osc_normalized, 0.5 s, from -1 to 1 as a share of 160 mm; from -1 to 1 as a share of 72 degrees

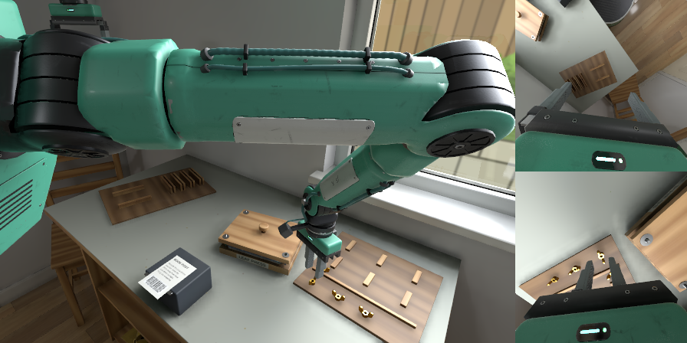R 300 -603 63, 0 0 -100, 87 49 0, 29. L 606 19 541, 0 0 -100, 0 100 0, 110. Base. Camera -252 -444 614, 90 -1 -45, -1 -100 1

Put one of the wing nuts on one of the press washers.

[-0.091, -0.103, 0.140, -0.001, -0.005, -0.361, 0.46, 0.000, 0.000, 0.000, 0.000, 0.000, 0.000, -1.00, 0.000, 0.000, 0.000]
